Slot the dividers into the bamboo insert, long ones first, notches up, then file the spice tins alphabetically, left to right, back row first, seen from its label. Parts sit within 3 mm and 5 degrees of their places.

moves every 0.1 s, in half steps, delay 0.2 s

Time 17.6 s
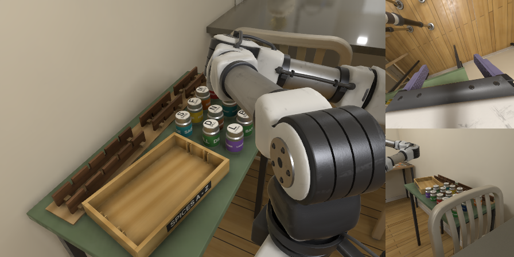C538 R524598289500600500437500422110e515561377

hold
B505498506
B516492520
B530486537
B539483547
B537484545
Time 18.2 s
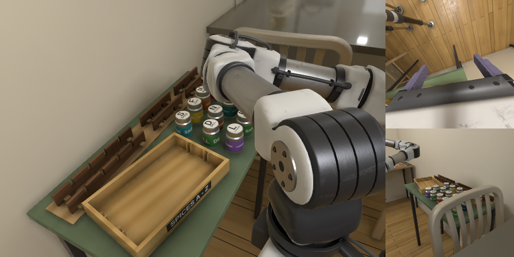C538 R524598289500600500440500420110e513561377

B526489532
hold
hold
hold
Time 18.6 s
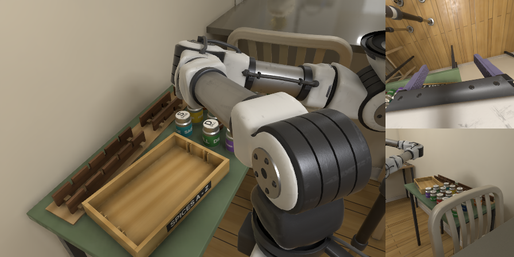C538 R521598288500600500449500414110e499561374

hold
hold
hold
hold
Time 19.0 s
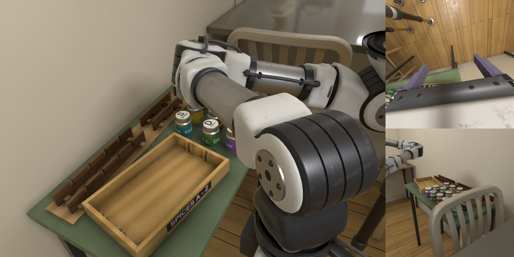C538 R521598288500600500449500414110e499561374

R498490504500504500460e504484507
R496482509500508500460e508470516
R493480519500518500460e513458529
R490484525500528500500e514464534
R486490527500534500460
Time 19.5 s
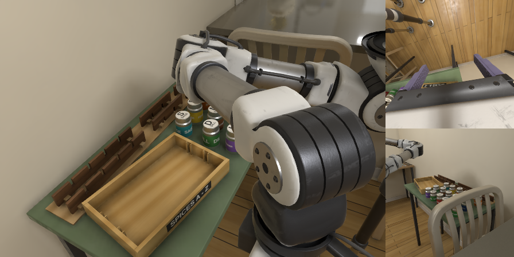C538 R521596289500600500447500415110e500558375

R486492527500536500460
R487496529500538500460
R489496528498538501469
R487498529500538500500
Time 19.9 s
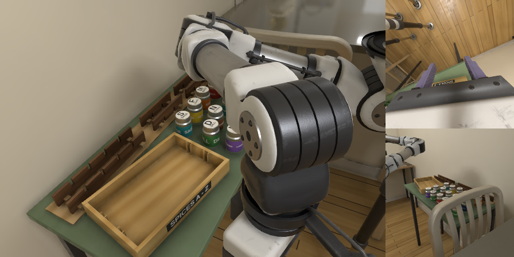C538 R518593294500600500429500430063e502552382

R487498529500538500500
R487500529500538500500
R487500529500538500500
R487500529500536500500
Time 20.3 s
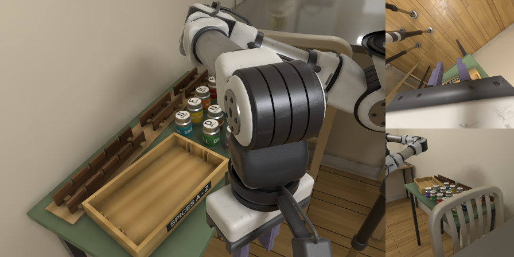C538 R516593300500600500412500452032e505550389

R487500529500536500500e507508531
R487500529500538500500e506510529
R486500530500538500500e510504531
R487500529500538500500
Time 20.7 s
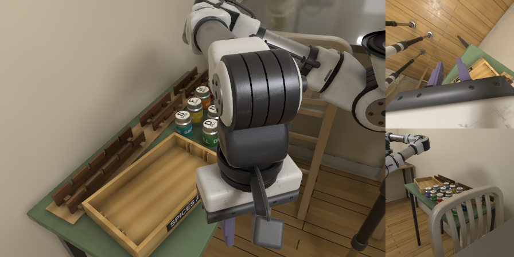C538 R513593306500600500403500477032e507549396

R487500529500538500500
R487500529500538500500
R487500529500538500500
R486500527500538500500
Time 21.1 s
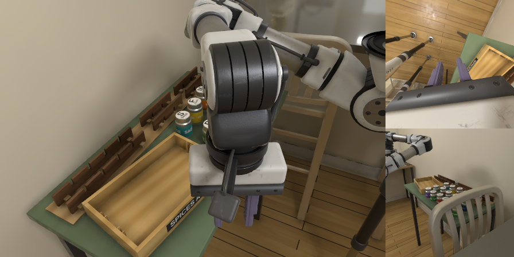C538 R510593312500600500400500505032e510548403

R486500527500536500500
R487500529500536500500
R487500529500538500500
R489500528500536500500
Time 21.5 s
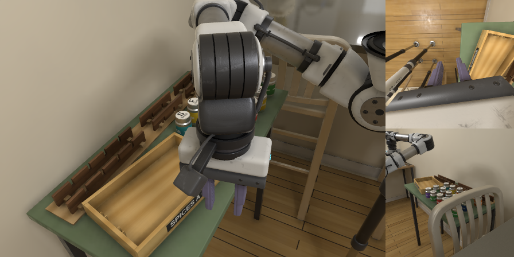C538 R507593318500600500405500532032e514546408

R490500525500532500500
R490500525500526500500
R489500523500520500500
R489500521500512500500
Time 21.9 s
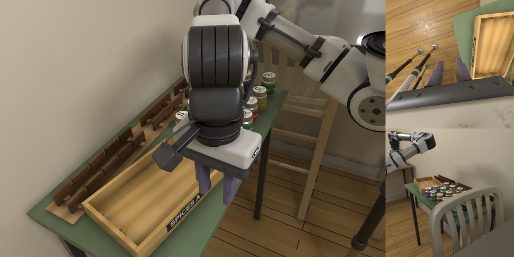C538 R505593324499600500417500555032e518544414

R492500517500506500500
R495500510
hold
hold
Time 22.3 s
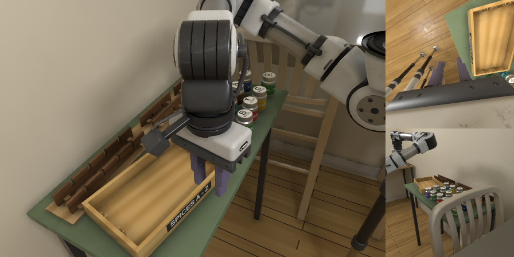C538 R503593328500600499423500564032e521544417

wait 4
R490502511
R476506522
R457512541
R439518557
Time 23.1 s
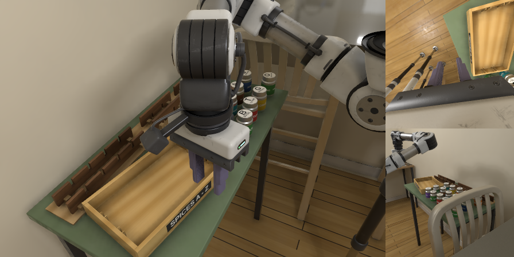C538 R502593329499600500423500564032e521544418

R424520568501496502500
R420522573501494502500
R417522575503492501500
R418522577502492499500
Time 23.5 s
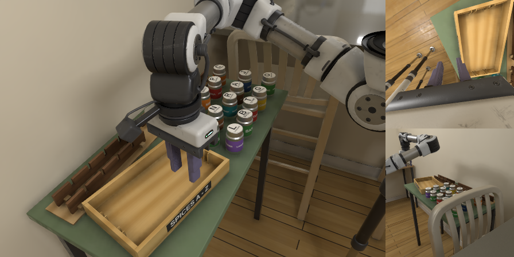C538 R490596340499600499422500563032e524549424

R417522575500490500500
R417522575501490502500
R417522575501492502500
R419522574501492502500
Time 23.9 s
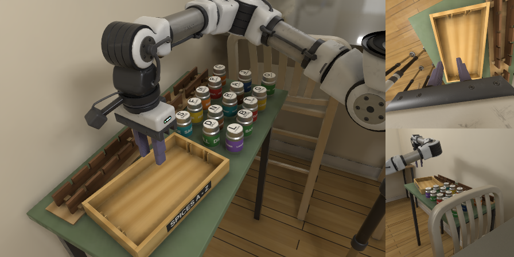C538 R472601356500600500418500558032e525555429

R419522574503492501500
R419522574503492501500
R423524569500492500500
R430524562500492500500
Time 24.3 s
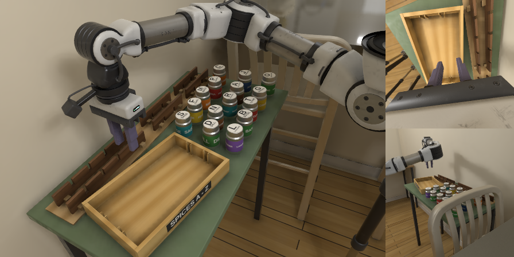C538 R455605371499600501415499553032e524559429

R443524549
R455522537501498502500
R473520521
R486516511
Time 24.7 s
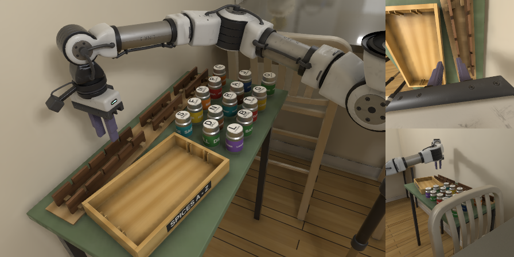C538 R441610385500600501413500549032e520563426

hold
hold
hold
R500500500
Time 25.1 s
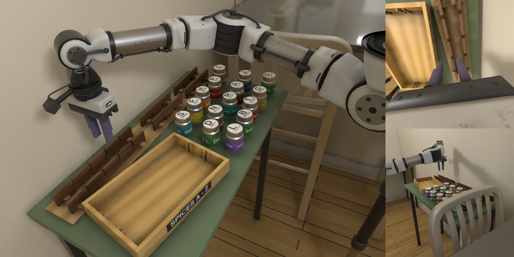C538 R437614388499600501412499548032e519565425

hold
hold
R499514498
R498530497
R496556498
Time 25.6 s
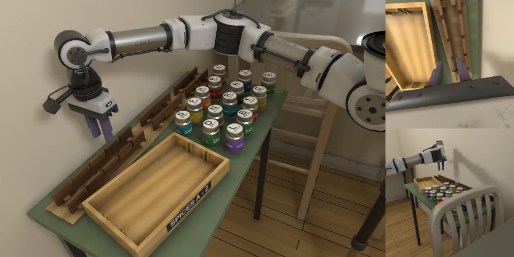C538 R437614388499600501412499548032e519565425

R493576497500498500500e494546501
R493582497
R495576496
R496562498
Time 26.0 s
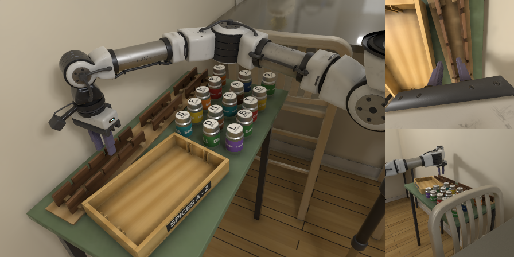C538 R436626387499600501412499548032e518571426

R499550498501500502468
R500534500
R501520502
hold
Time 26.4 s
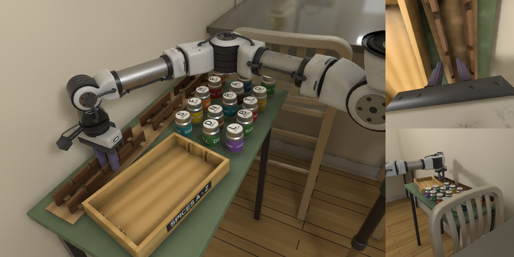C538 R435639387499600501412499547032e518578425

R500502500
hold
hold
R500486500
R500470500
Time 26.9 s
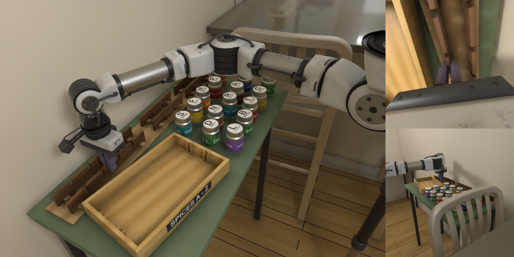C538 R435640387499600501412498548007e518579426

R503444498
R511426495
R534432483499504498500
R559450470499508498500
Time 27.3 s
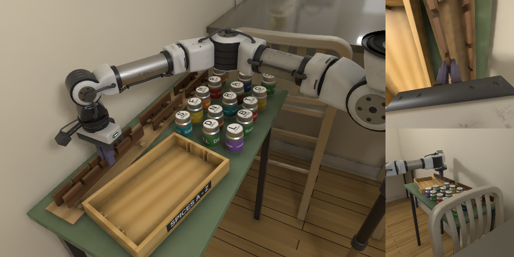C538 R436632387498600501412498548007e518576426

R581474459502512499500
R594490454502514499500
R599500451501514497500
R598502449501512497500
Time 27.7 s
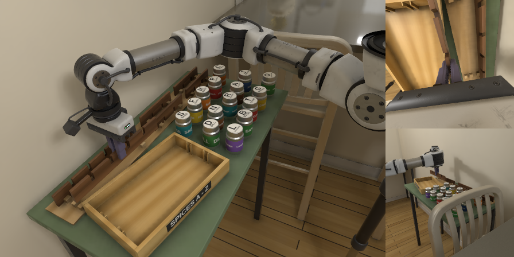C538 R449624380499600502415498553007e523570431

R594502451501512497500
R586504456501512497500
R570512464501510497500e511504510
R551518473e508510509
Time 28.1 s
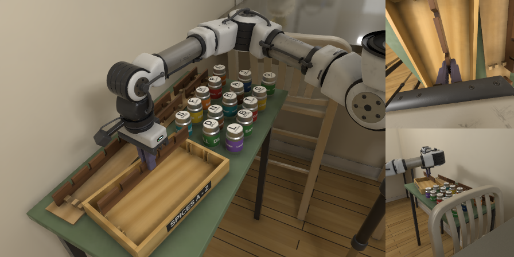C538 R469624370500600503420498560007e529568436

R530520484e503514505
R514516492
R503510498
hold
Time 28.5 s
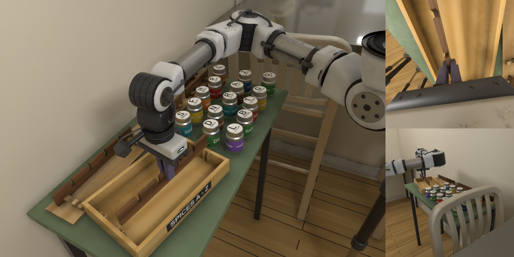C538 R479627365501600503422499563007e531569438

R500500500
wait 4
R500502500
R500506500500502500500
R499510498
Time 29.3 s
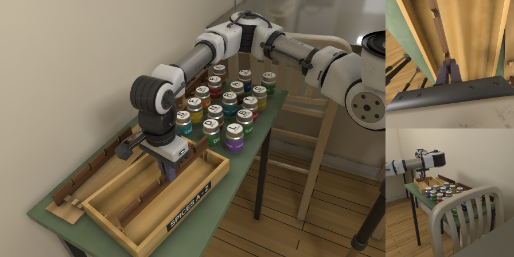C538 R479628365501600503422499563007e531570438

R498510497
R495508496
R495506496
R497504495
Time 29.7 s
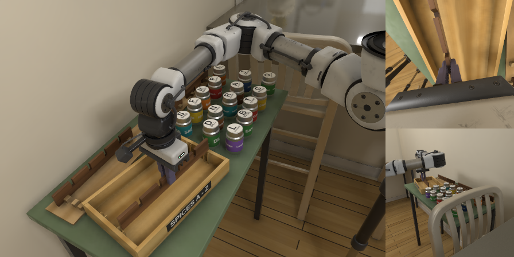C538 R478630365501600503423499564007e530571437

R499504498499500503500
R500506500498500504500
R501510502
R501510502498500501500
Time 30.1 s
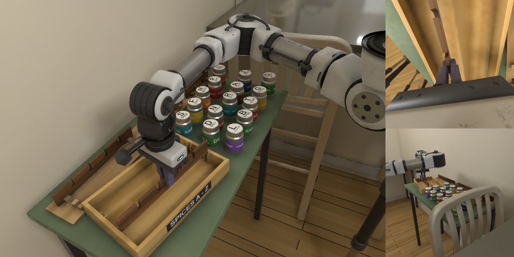C538 R478631364500600503423499564007e530571437

R502510503498500501500
R502510503
R501512502
R501514502
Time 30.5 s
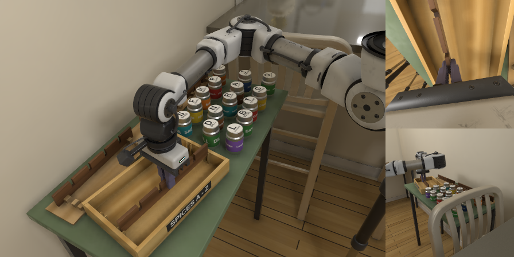C538 R478633364499600501423499564007e531573438

R501514502
R501512502
R501512502
R501512502
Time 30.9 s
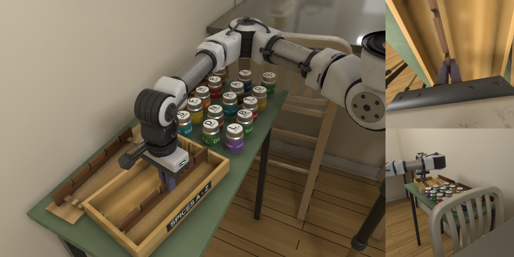C538 R478636364499600501423499564007e531574438

R503512501
R503512501
R503514501
R501514502
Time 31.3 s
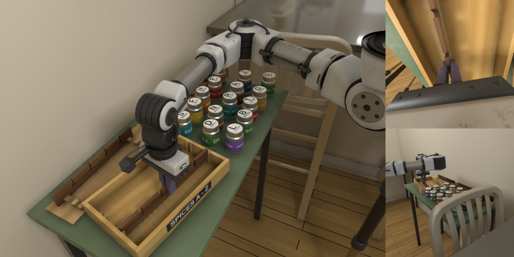C538 R478638365499600501423499564007e531575438

R503510501
R503506501
hold
hold
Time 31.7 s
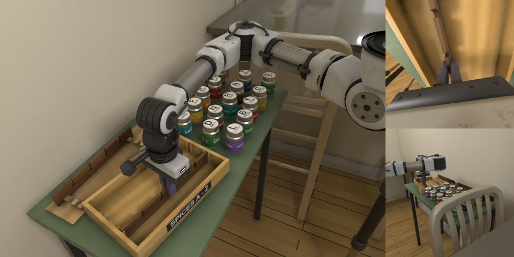C538 R478640365499600501423499564007e531576438

R500500500
hold
hold
hold
R500500500500500500525
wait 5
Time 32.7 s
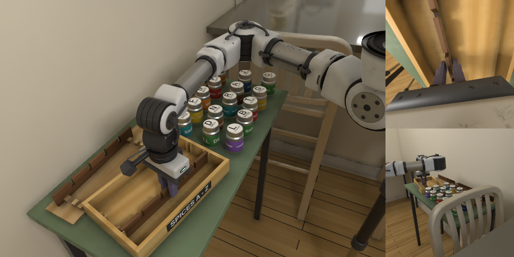C538 R478640365499600501423499564024e531576438

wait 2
R503488501
R503474501
R501448502
R499426503
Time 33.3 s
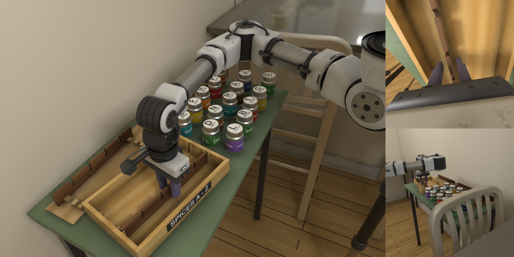C538 R478639365499600501423499564032e531576438

R486410508500496500500
R473410517500494500500
R451422528500492500500
R433440537499490498500
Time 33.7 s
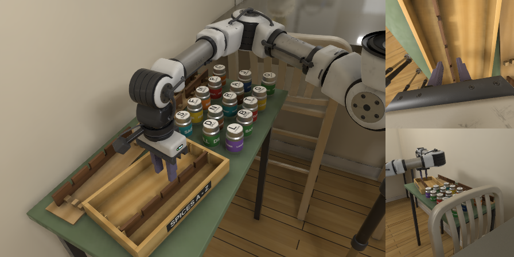C538 R476623366499600501422498562032e532568438

R419460543499490498500
R411476546500492500500
R408490550503492501500
R408496550503490501500
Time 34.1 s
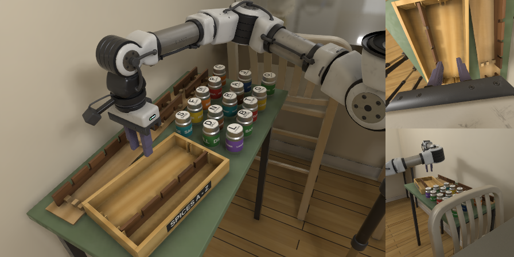C538 R462611373500600500418500557032e529563435

R407500551500490500500
R408502550500492500500
R415506545501492502500
R424508540501492502500
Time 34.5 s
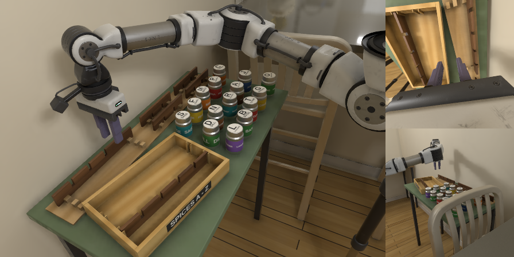C538 R442610384500600500414500552032e522563428

R438512533
R452514525
R470516516
R484514508
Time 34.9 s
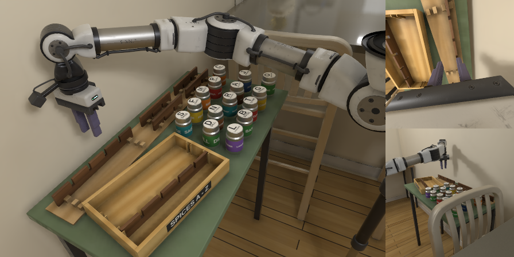C538 R428611392500600500412500548032e514565419

R495510503
hold
hold
hold
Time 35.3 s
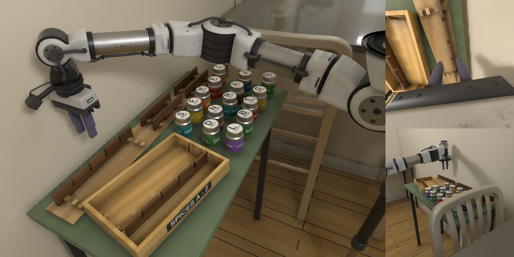C538 R425614393499600501412499548032e512566416

hold
R500512500
R500530500
R497558499
R496576500
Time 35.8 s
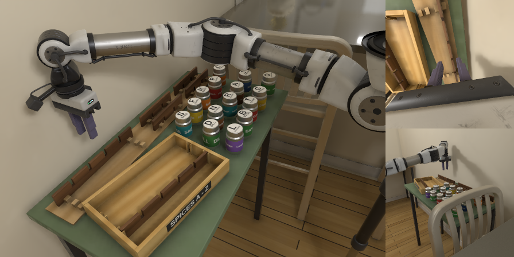C538 R425615393499600501412499548032e512566416

R498582501
R498576501
R498564501
R500550500500500500468
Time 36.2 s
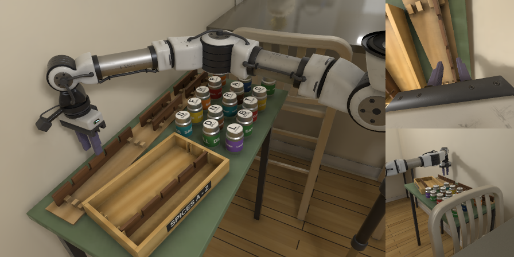C538 R424630393499600501412499548032e512573417

R500532500
R500520500
hold
R500504500
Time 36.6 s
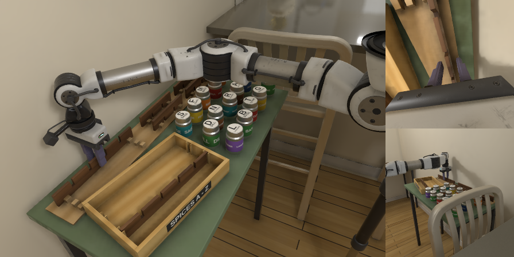C538 R424640393499600501412499548031e512579417

R500500500
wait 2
R500488500
R500472500
R502444499
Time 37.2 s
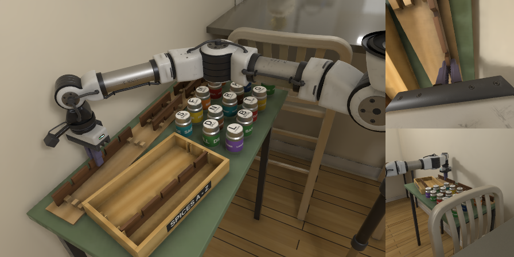C538 R424640393499600501412499548007e512579417

R510426496
R532430487500504500500e520470525
R558448476502508499500e536480543
R581472467502510499500
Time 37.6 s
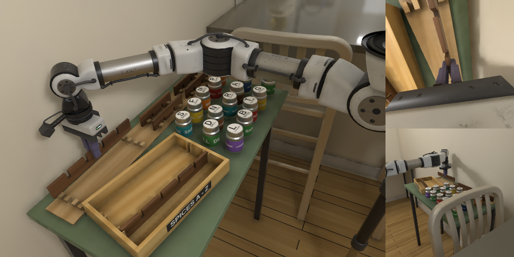C538 R425630393499600501412499548007e512574418

R593488461502512499500
R600500457501514497500
R599502455501514497500
R594502458501512497500
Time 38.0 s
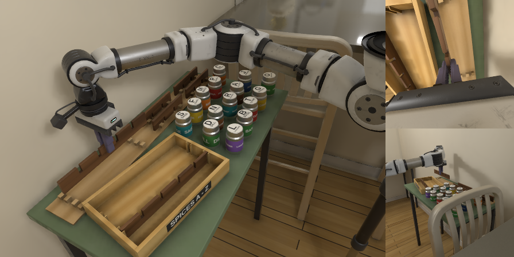C538 R440623387499600502416498554007e521571428

R586504464501512497500
R569510471499508498500
R550516478499506498500
R529520487
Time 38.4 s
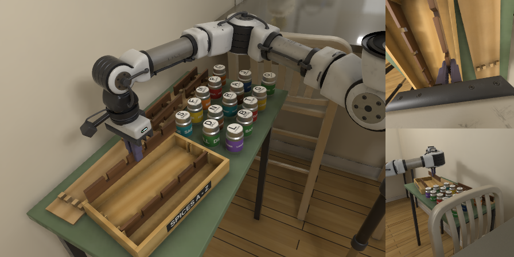C538 R460624378500600503421498562007e529569436

R514518492
hold
hold
R500500500
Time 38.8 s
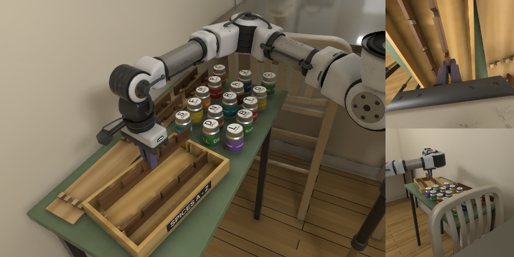C538 R467628375501600503423499564007e531571438

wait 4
R499502498
R496504498
R494506499
R496508498
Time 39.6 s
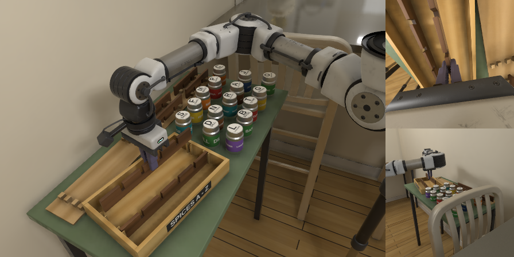C538 R467628375501600503423499564007e531571438

R498510497
R498508497
R496506498
R495504496
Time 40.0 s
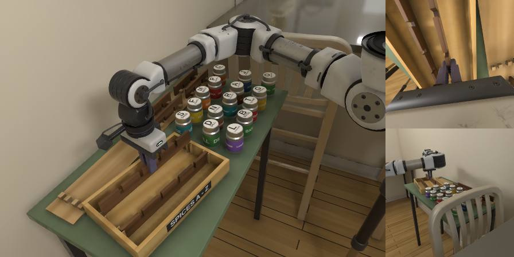C538 R466630374501600503423499564007e530572437

R496504498
R500506500499500503500
R500510500498500504500
R501510502497500502500
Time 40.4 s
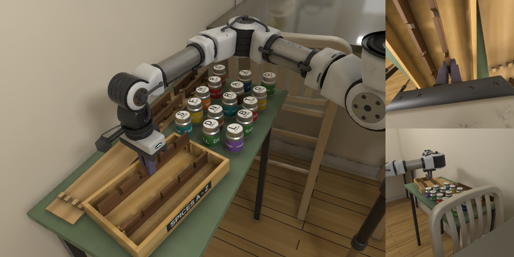C538 R466631374501600503423499563007e529572437

R501510502
R501510502
R500512500
R500512500
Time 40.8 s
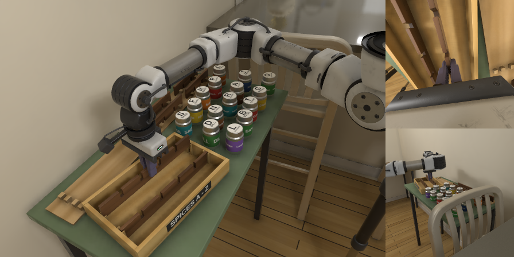C538 R466633374500600501423499564007e531574438

R500512500
R500512500
R500512500
R500512500
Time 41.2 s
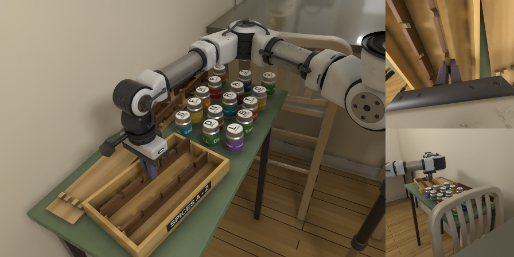C538 R466636374500600501423499564007e530575438

R500510500
R500510500
R500512500
R500512500
